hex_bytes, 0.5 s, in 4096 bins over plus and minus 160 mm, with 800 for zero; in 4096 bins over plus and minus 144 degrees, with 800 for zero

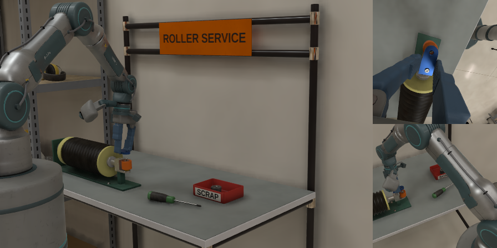R -264 428 1857, -11 99 -11, -70 -15 -70, 31. Base. Camera 573, 0 18 98, 100 2 0

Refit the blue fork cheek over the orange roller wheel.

7EB7F988F800800800B5A800800800
